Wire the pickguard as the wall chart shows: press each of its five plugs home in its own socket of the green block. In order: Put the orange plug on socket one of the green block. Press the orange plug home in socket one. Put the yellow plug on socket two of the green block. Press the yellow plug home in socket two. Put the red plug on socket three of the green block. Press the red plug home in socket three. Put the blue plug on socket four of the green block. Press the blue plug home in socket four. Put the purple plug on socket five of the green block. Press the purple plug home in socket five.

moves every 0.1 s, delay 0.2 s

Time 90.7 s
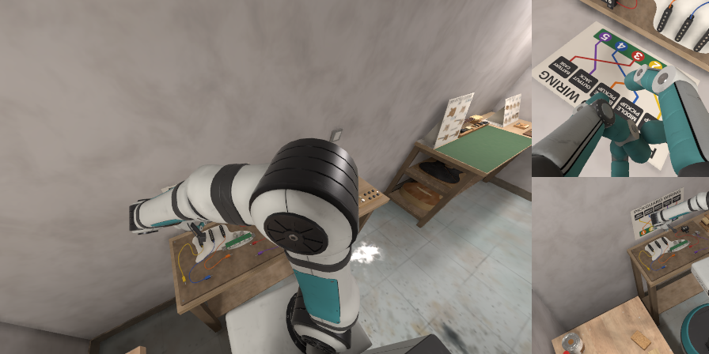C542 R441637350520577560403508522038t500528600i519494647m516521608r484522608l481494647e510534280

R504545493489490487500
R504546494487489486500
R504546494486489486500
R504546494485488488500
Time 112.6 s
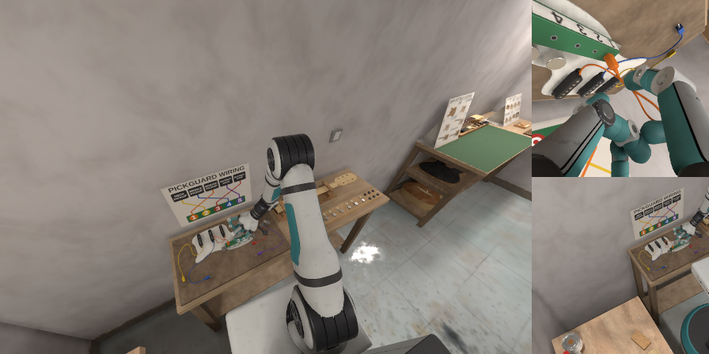C542 R461695362434570472432429483038t500528600i519494647m516521608r484522608l481494647e514561336

R474501485480505486500
R476501487481505484500
R478500488483506482500
R478500488485507480500
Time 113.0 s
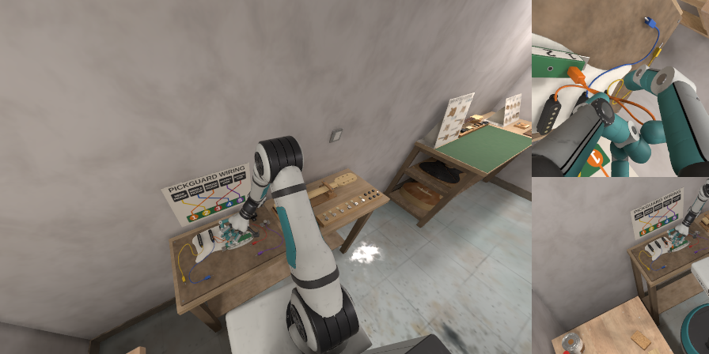C542 R452695355445571456419442509038t500528600i519494647m516521608r484522608l481494647e507561334

R479500488486507479500
R479501489488508478500
R479501490490509476500
R479500489492509475500
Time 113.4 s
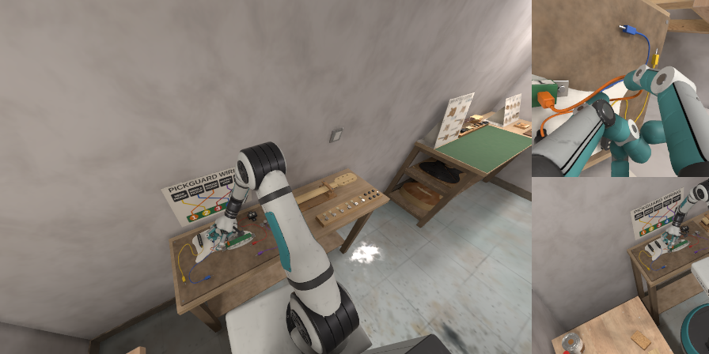C542 R443695350463574444408474528038t500528600i519494647m516521608r484522608l481494647e497565333

R479500489495509475500
R479500489498510475500
R479500489501510474500
R478501488503511474500
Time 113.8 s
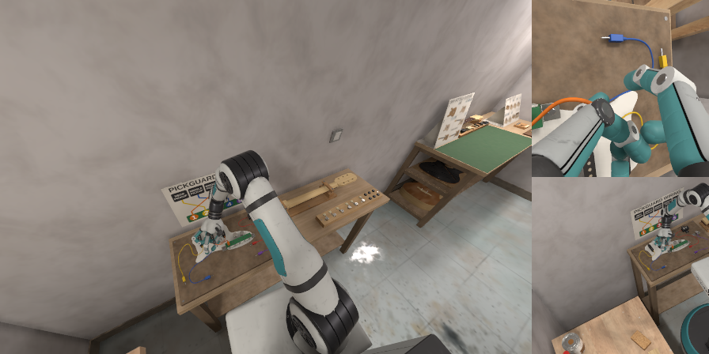C542 R433696345484578440410514542038t500528600i519494647m516521608r484522608l481494647e487570330

R477502487505511476500
R476502486507511477500
R473502486510511478500
R471504484512511480500
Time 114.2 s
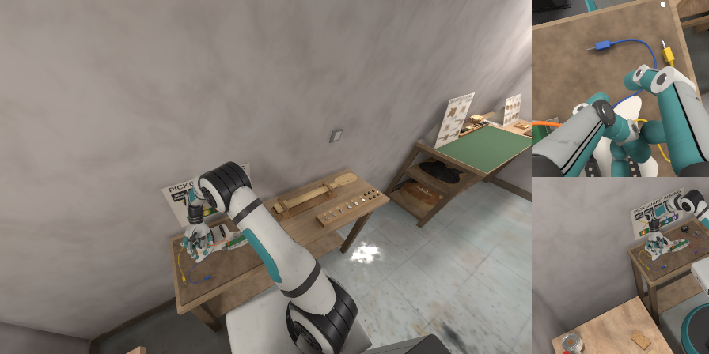C542 R423697340507583445430543557038t500528600i519494647m516521608r484522608l481494647e476575324

R466506480512508485500
R463507478511504490500l508498498
R471512484507501495500
R481513490503498499500
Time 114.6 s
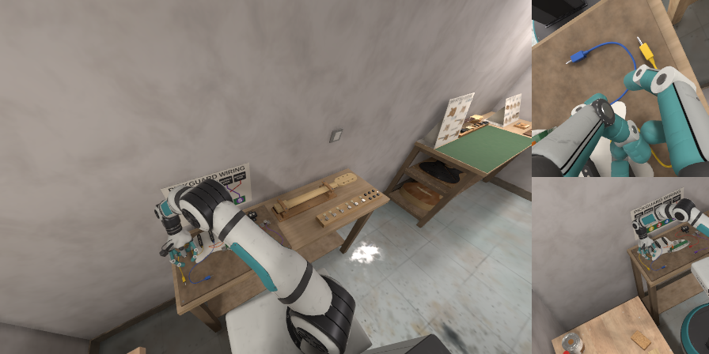C542 R410700333523587457451548572038t500528600i519494647m516521608r484522608l479494647e465582317

R490512494
R495511496500499501500
R499507498
hold
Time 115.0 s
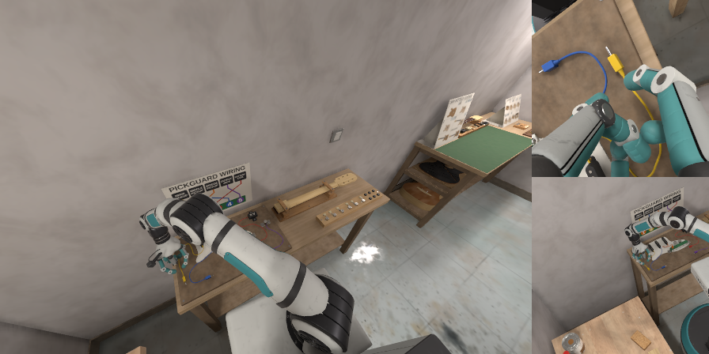C542 R402706329527588462451547574038t500528600i519494647m516521608r484522608l480494647e458590313

hold
R504500496499500500500
R507502492498501499500
R509505490496501498500
R509508490495501498500
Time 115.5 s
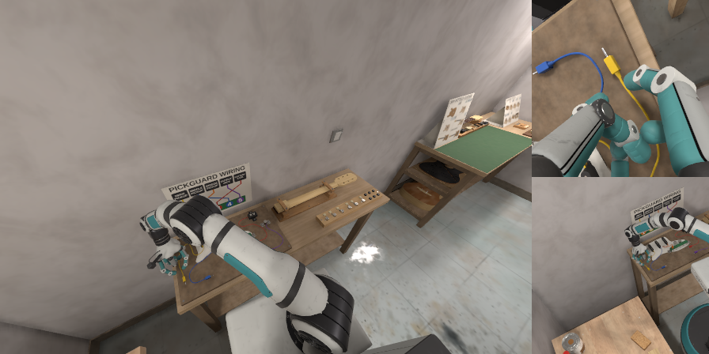C542 R402708329526588461451547573038t500528600i519494647m516521608r484522608l480494647e458592313

R507511492
R505512495499500499500
R504510497
R503507498
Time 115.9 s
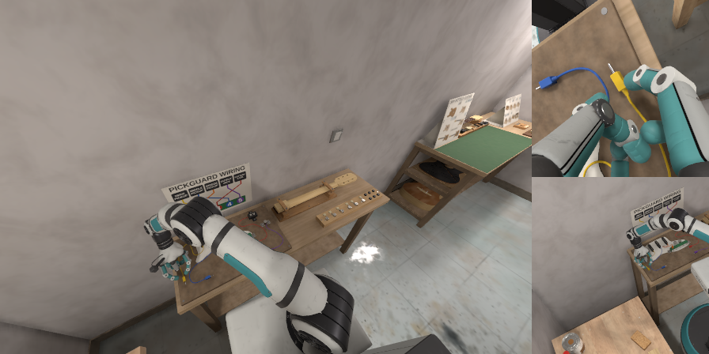C542 R405712324528585456453552571038t500528600i519494647m516521608r484522608l480494647e457594313

R502505499
R501503499
R501501499
hold
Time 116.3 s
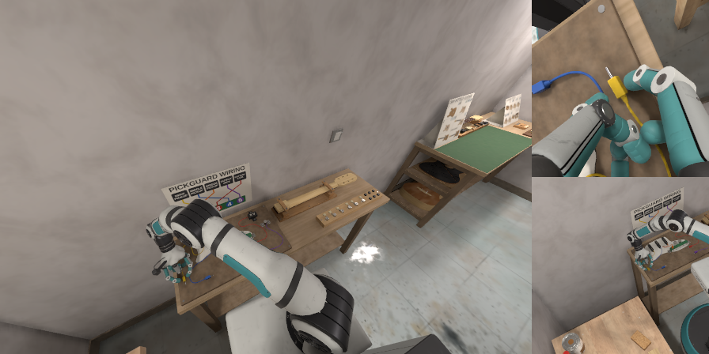C542 R406716324529585456453553571038t500528600i519494647m516521608r484522608l480494647e456597314

hold
Ri493503500l508502500
hold
Ri493503500l508502500
Ri493502499l507503499
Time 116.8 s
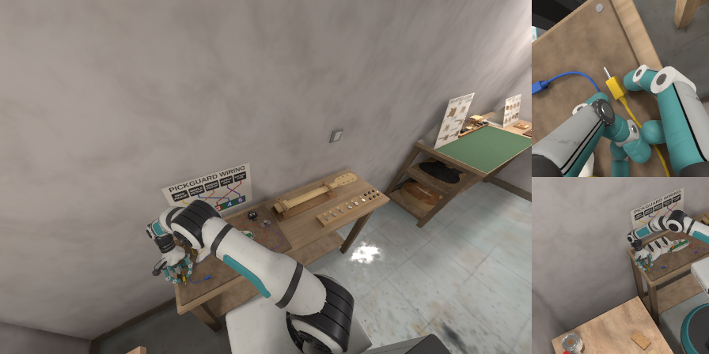C542 R405716324529585456453553571038t500528600i518494647m516521608r484522608l482494647e456597314

hold
Ri491502497l508503498
Ri489502496l509503497
Ri488502495l510503496
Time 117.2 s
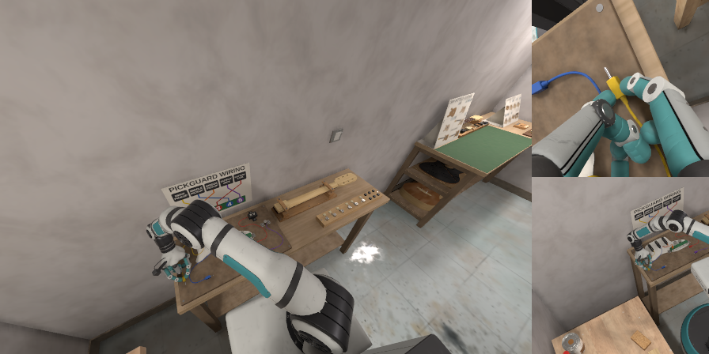C542 R405716324529585456453553571038t500528600i512497648m516521608r484522608l488496648e456597314

Ri486502493l513503494
Ri484503491l516503491
Ri484502491
hold
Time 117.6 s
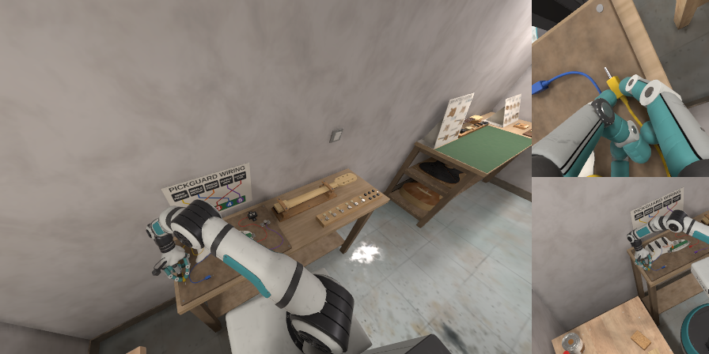C542 R405716324529585456453553571038t500528600i511497649m516521608r484522608l489497649e456597314

hold
R501498500
R501496500
R502492499
R502489499
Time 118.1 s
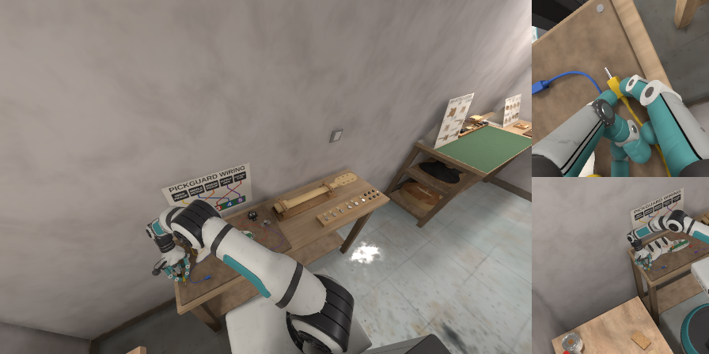C542 R405716324529585456453553571038t500528600i511498649m516521608r484522608l489498649e456597314

R501487499
R501486500
R501485500
R502488499499499500500
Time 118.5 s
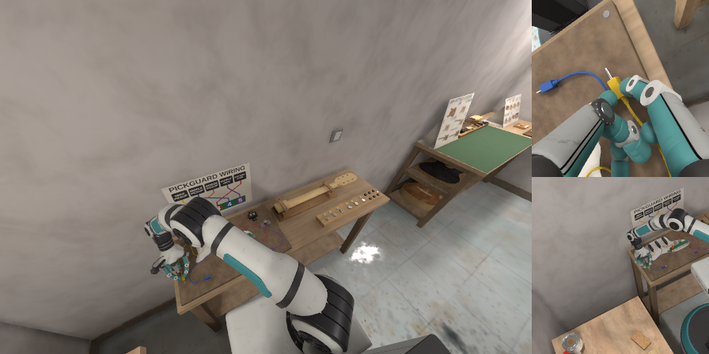C542 R405711324529585456453553571038t500528600i511498649m516521608r484522608l489498649e457594313

R501493499
R501496500500500500500
hold
hold
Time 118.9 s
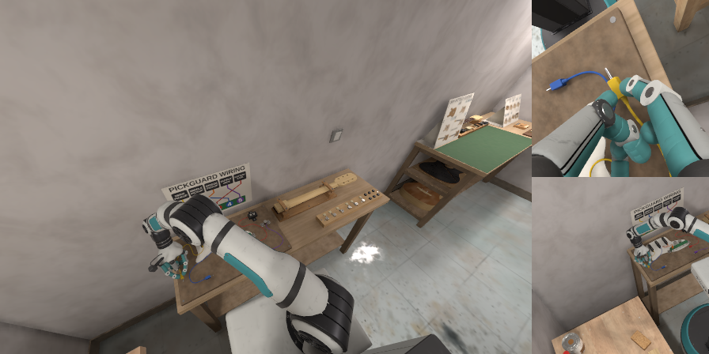C542 R405707324529585455453553570038t500528600i511498649m516521608r484522608l489498649e458591313

R503492500499499501500
R506485501497498503500
R511483503494495509500
R515485504489492514500
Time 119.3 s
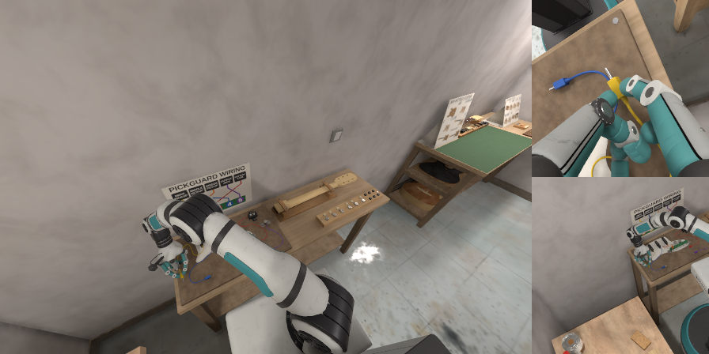C542 R406705324528585455452553569038t500528600i511498649m516521608r484522608l489498649e459590313

R518486505486489519500
R520489507485487523500
R522491507486487526500
R522493507488488528500
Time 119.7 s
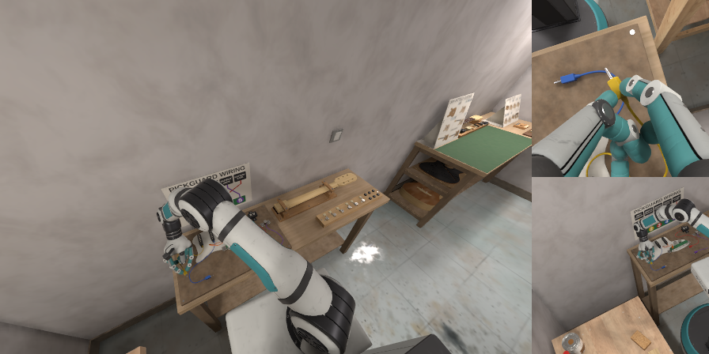C542 R412699326515581444430549552038t500528600i511498649m516521608r484522608l489498649e465581316

R521493507491489529500
R521495507494491529500
R521496507496492529500
R522496507498493529500
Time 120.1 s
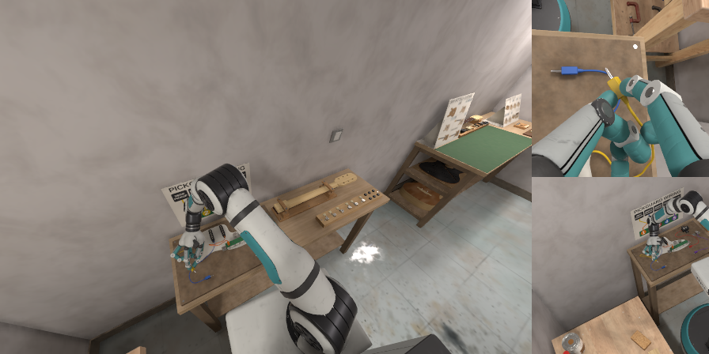C542 R420696328492573432407520532038t500528600i511498649m516521608r484522608l489498649e474575323

R522496507502494529500
R523497507504495529500
R523498507507497528500
R523499508509498527500
